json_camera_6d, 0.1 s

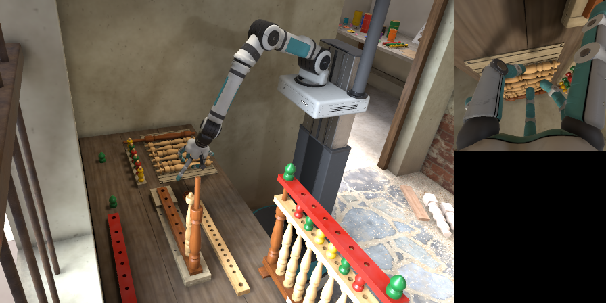R -167 44 1619, -41 54 73, -68 -71 15, 39, tips 0 -27 147, 111 -36 131, 16 22 147, -16 22 147, -113 -37 129. Base. Camera 1004, 7 -85 -52
{"arm": {"position": [-0.167, 0.044, 1.619], "rotation": [-0.604, 0.441, -0.664, -0.685, -0.713, 0.149], "gripper": 0.039, "thumb": [0.000, -0.027, 0.147], "index": [0.111, -0.036, 0.131], "middle": [0.016, 0.022, 0.147], "ring": [-0.016, 0.022, 0.147], "little": [-0.113, -0.037, 0.129]}, "base": [0.000, 0.000, 0.000]}

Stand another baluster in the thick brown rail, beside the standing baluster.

{"arm": {"position": [-0.166, 0.036, 1.646], "rotation": [-0.718, 0.360, -0.596, -0.609, -0.738, 0.289], "gripper": 0.039, "thumb": [0.000, -0.027, 0.146], "index": [0.113, -0.037, 0.128], "middle": [0.016, 0.022, 0.147], "ring": [-0.016, 0.022, 0.147], "little": [-0.113, -0.036, 0.130]}, "base": [0.000, 0.000, 0.000]}
